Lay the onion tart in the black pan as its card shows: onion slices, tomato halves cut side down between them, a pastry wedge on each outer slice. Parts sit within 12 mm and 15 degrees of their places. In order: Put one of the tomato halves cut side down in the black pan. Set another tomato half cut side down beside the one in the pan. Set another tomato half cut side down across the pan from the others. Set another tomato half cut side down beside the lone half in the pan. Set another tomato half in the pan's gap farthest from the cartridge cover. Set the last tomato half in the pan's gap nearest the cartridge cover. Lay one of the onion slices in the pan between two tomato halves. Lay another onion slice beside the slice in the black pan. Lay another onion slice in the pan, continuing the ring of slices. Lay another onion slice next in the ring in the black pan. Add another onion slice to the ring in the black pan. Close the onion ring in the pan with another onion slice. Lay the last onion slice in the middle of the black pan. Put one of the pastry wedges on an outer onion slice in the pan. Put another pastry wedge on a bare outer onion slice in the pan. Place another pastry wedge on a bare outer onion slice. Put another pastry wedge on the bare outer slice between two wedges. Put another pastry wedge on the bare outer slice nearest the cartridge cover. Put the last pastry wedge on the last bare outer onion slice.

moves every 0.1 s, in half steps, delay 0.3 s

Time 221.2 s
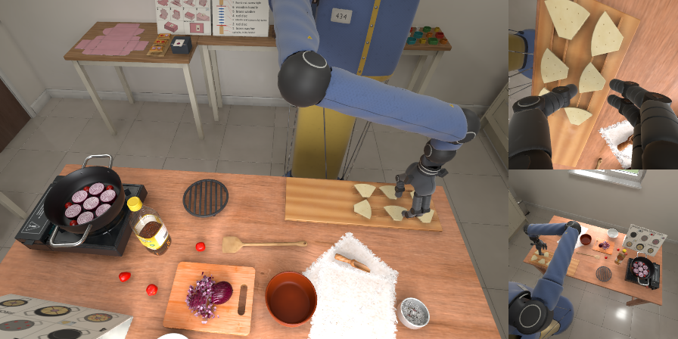C550 R630717395499600501517501401054t500461676i515537678m485537677e530594398

R550508493
R531504497498502499500e529504505
R513500501
hold
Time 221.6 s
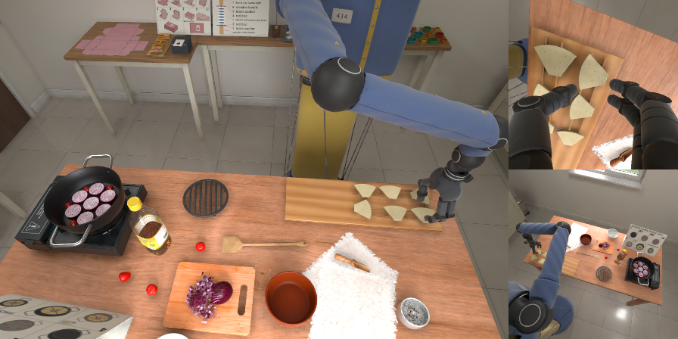C550 R647720393499600501516501401054t500461676i515537678m485537677e546598400

hold
hold
hold
hold
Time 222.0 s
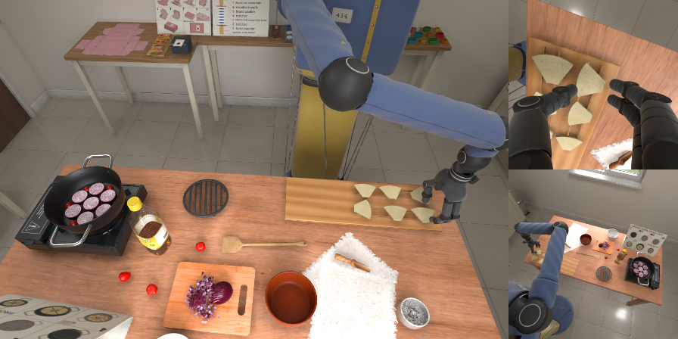C550 R648721393499600500515500401054t500461676i515537678m485537677e548598400

hold
R497498501
hold
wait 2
R498512508498502499500t500491500i500509500m500509500
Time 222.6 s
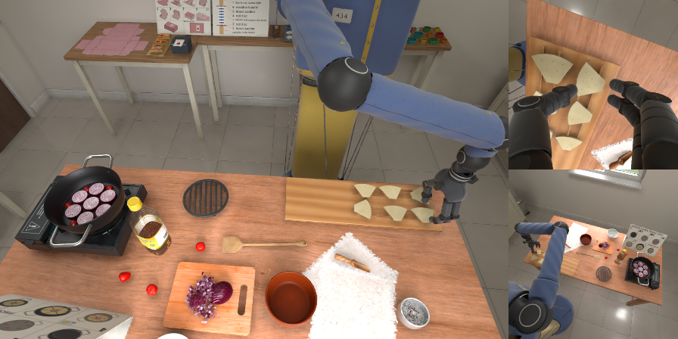C550 R648721393500600500515500401054t500461676i515537678m485537677e547598400

R494526511498506499500e487538502
R493532508500506500500e486550504
R495530504500506500500e488546505
R498528504
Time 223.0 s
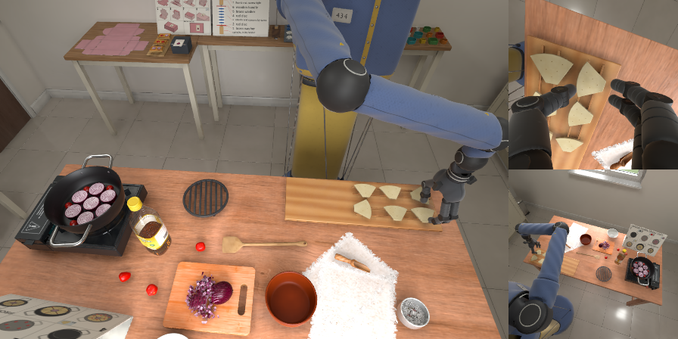C550 R647724394500600500513500401066t500454677i515543678m485544678e546601400

R500526504
R501518503
R501508503
R501502503
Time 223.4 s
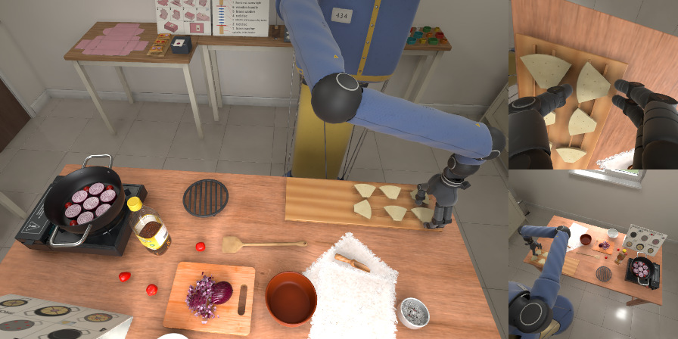C550 R647730395500600500511500401071t500452676i515546677m485546677e545609401

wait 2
Rt500508501i500492501m500492501
R501498503t500512501i500488501m500488501
Rt500512500i500488500m500488500
Rt500500499i500500499m500501500
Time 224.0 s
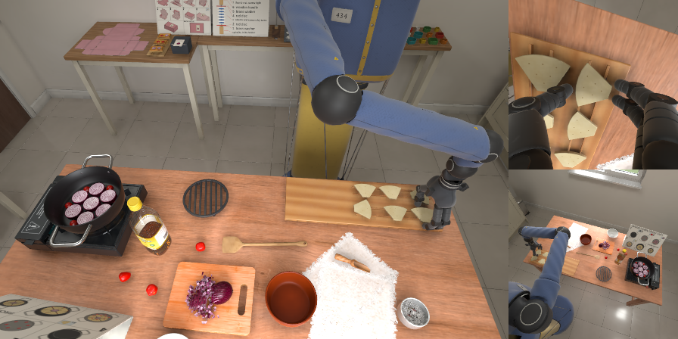C550 R647732395500600500511500401071t500452676i515546678m485546677e545609401

Rt500502498i500501499m500501499
hold
Rt500505500i500497500m500497500
R499498502t500504500i500496500m500496500
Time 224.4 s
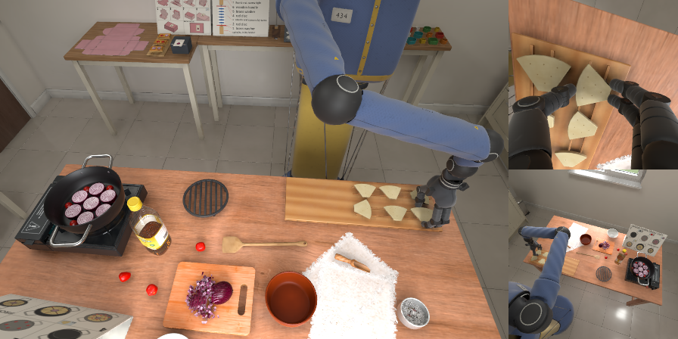C550 R647731395500600500511500401058t500458677i515539678m485539678e545609401

hold
hold
R501490503t500504500
R501478503
R499460502501502498500m500496500e482510499
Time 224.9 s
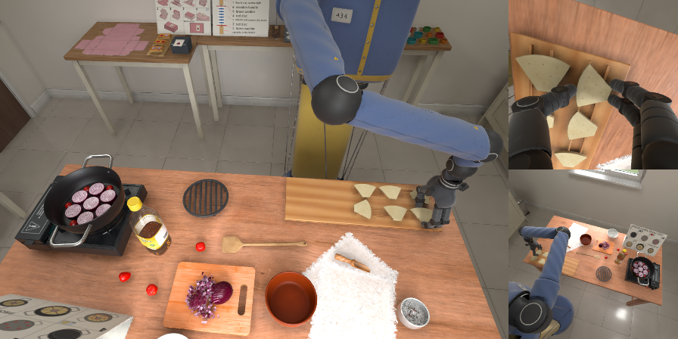C550 R647731395500600500511500401056t500459676i515538678m485538678e545609401

R492444502501504498500e464542503
R456446505501504498500e433564506
R441464504t500505499i500496500m500496499e429546504
R462486502
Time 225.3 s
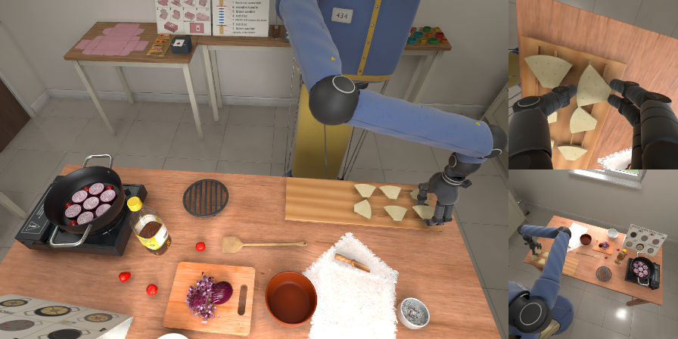C550 R646724395501600500509500400055t500460677i515537678m485537678e541612401

R491496504
hold
hold
hold
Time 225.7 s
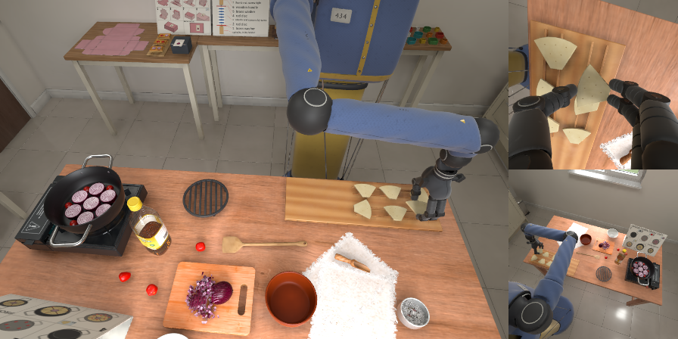C550 R638719395502600500508500400053t500461677i515536678m485536678e531618401

hold
R491498500502502501500
R479496500503502499500
R463490505501498498500e456486496
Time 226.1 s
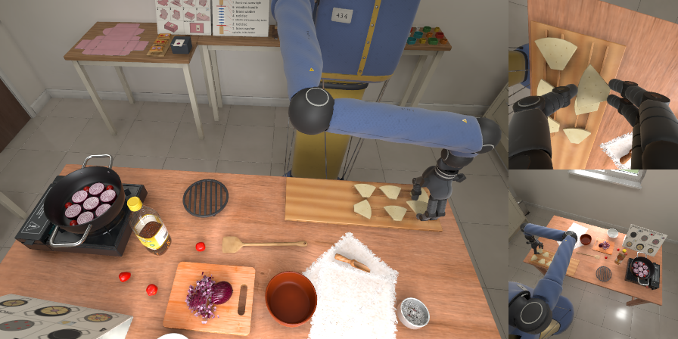C550 R638719395501600500508500400052t500461676i515536678m485536678e532617402

R443486508500490500500e444446490
R420482508500486500500e433406486
R403478510501488498500e419392490
R394476510503496499500e402420500
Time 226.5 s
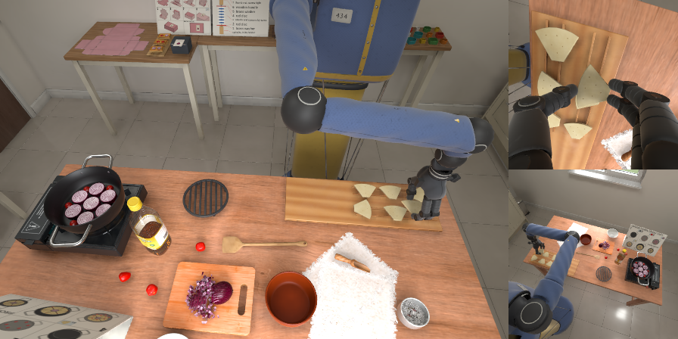C550 R630718395502600501511501401052t500462676i515536678m485536678e524612400

R392478509503504499500e391456511
R392480509503506499500e398448515
R392478509504508500500e398452519
R396478511504510500500
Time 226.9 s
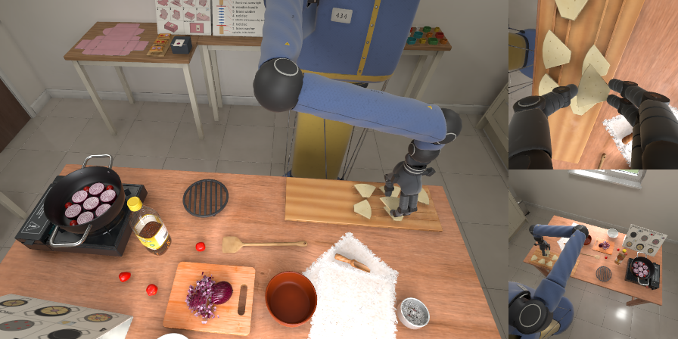C550 R608714397502600501514501401052t500462676i515536678m485536678e504595400

R396482511504510500500
R396478507503508499500
R395482508503510499500e393486541
R395480508504510500500e397482546
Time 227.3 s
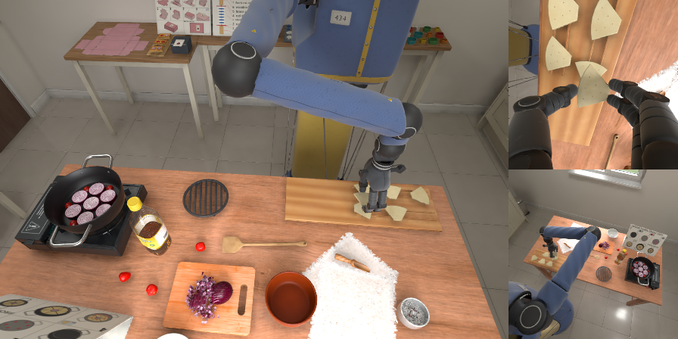C550 R585710398503600503508503400051t500462676i515536678m485536678e481588405

R397480509504510502500e402484549
R396482511504510502500e404488554
R397478509502510501500i500497499m500496499e405484560
R396480507502512501500e405484564
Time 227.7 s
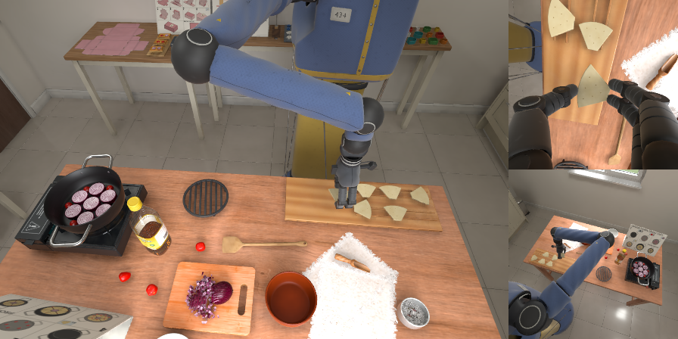C550 R561706400504600504501504400051t500462676i515536678m485536678e458585415

R397482509503512499500e409490571
R396478507503512499500e411488574
R395480508504512500500e417490575
R398478508504512502500e425484573
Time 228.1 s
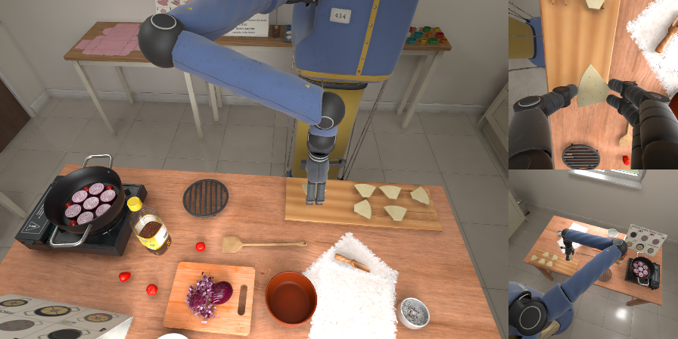C550 R538702401505600505492506400051t500462676i515535678m485535678e437581429

R397482509504512502500e428490577
R398480508502514501500e431490580
R397482509502514501500e438484580
R395480508504514502500e448462574
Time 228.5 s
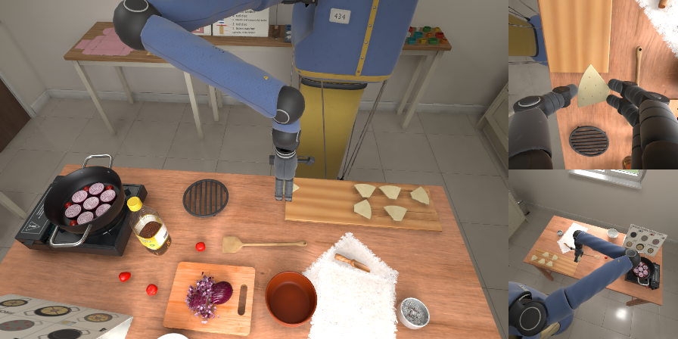C550 R515698402506600507483508402051t500462676i515535678m485535678e420578446

R398480508504514502500e453466572
R397478505504514502500e456482572
R396480507504514500500e458496573
R398482508503514499500e459500574
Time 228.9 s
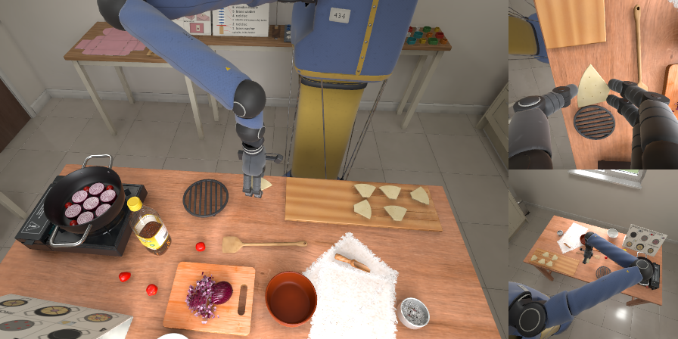C550 R491695403507599508473510404051t500462676i515535678m485535677e408572462

R395482508502514501500e468502567
R396480507504514502500e471500561
R397480505504514502500e476500555
R397480505504514502500e478502552
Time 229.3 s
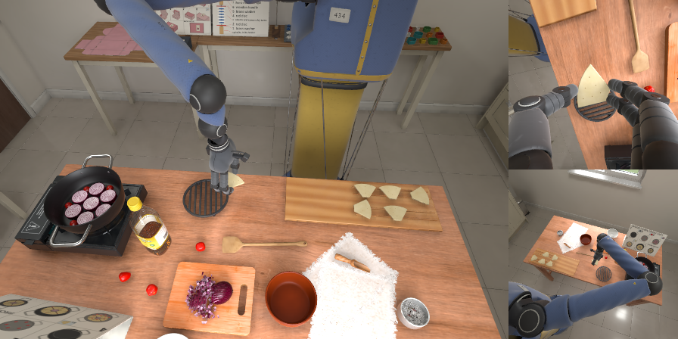C550 R468691404509599509463512408051t500462676i515535678m485535677e399571478

R396482507504514502500e479506550
R396480507501514503500e485500544
R396482507501514503500e488498539
R397482505504512502500e493490526
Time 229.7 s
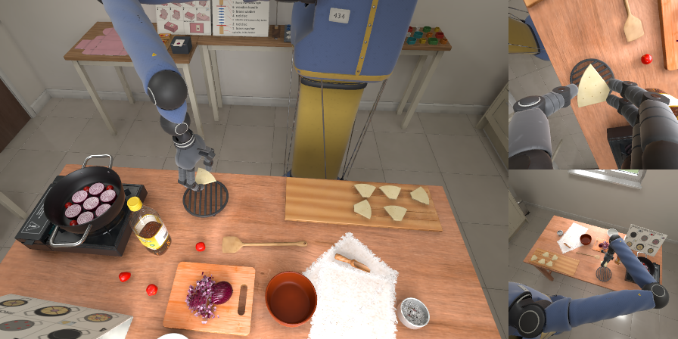C550 R445688405510599511453514413051t500462676i515535678m485535677e394571491

R395482504504512502500e498480517
R399484501504512502500e498486512
R399482501504512502500e498496508
R397484500503512504500
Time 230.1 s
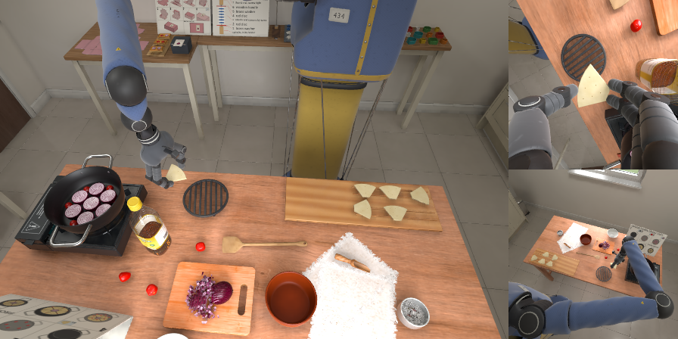C550 R421684405511599511445516418051t500462676i515535678m485535677e392569498

R394486501503510504500
R397486500502510501500e505498482
R396486498502510501500e508494477
R399488492503510504500e512498461
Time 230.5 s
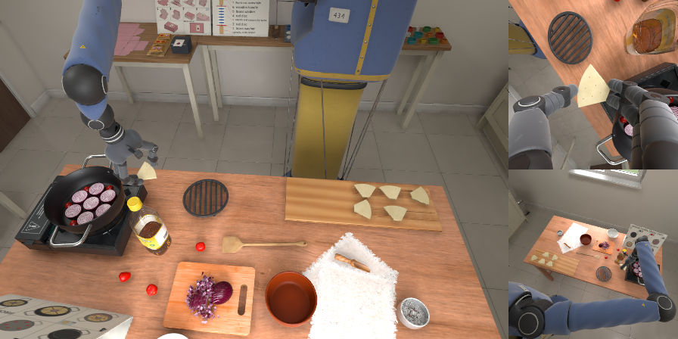C550 R398682405512599512438517424051t500462676i515535678m485535677e392568500

R401490489503510504500e516502450
R416496486503508504500e520502443
R432498483501508503500
R460502482501506503500
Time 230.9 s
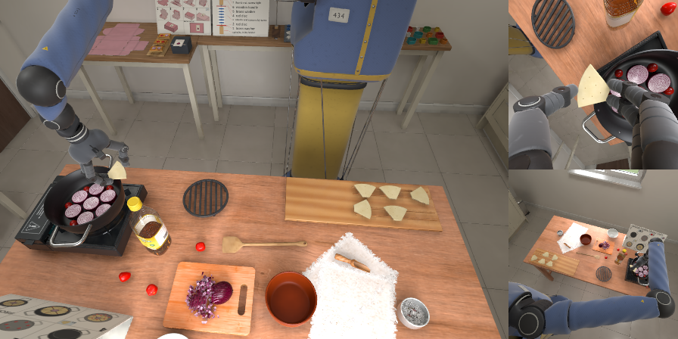C550 R375680403514598513432519429051t500462676i515535678m485535677e393567494

R481506485501506503500
R496502491
hold
hold
